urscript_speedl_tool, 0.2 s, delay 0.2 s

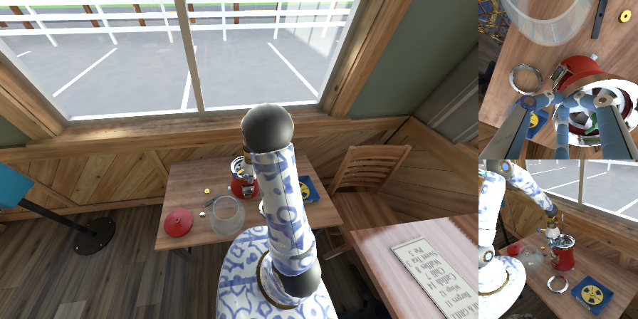R 50 677 459, 0 100 -1, -19 2 98, 4, tips 0 0 141, 6 13 135, -6 14 135. Base. Head -7 49. Camera 883, 0 75 66, 100 0 0

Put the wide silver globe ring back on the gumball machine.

speedl(in_tool([-0.001, -0.001, 0.016, -0.03, -0.01, -0.01]), a=5)
rq_move(252)
set_thumb([0.000, 0.000, 0.000])
set_index([0.000, 0.000, 0.000])
set_middle([0.000, 0.000, 0.000])
set_base([0.000, 0.000, 0.00])
set_head([0.00, 0.00])
